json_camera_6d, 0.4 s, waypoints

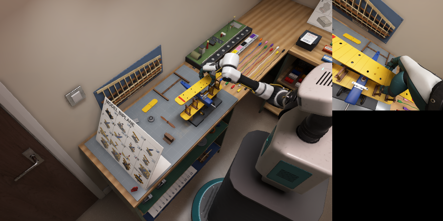R 230 -171 1340, -1 61 79, -67 -59 45, 51, tips 14 15 124, 24 80 125, 6 80 125, -10 43 56, -22 42 51. Base. Camera 2071, -4 -57 -82
{"arm": {"position": [0.230, -0.171, 1.340], "rotation": [-0.743, 0.529, -0.410, -0.669, -0.592, 0.450], "gripper": 0.051, "thumb": [0.014, 0.015, 0.124], "index": [0.024, 0.080, 0.125], "middle": [0.006, 0.080, 0.125], "ring": [-0.010, 0.043, 0.056], "little": [-0.022, 0.042, 0.051]}, "base": [0.000, 0.000, 0.000]}

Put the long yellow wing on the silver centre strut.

{"arm": {"position": [0.237, -0.142, 1.324], "rotation": [-0.710, 0.555, -0.433, -0.704, -0.554, 0.444], "gripper": 0.036, "thumb": [0.017, 0.035, 0.120], "index": [0.022, 0.067, 0.123], "middle": [0.006, 0.071, 0.124], "ring": [-0.011, 0.043, 0.056], "little": [-0.021, 0.042, 0.051]}, "base": [0.000, 0.000, 0.000]}
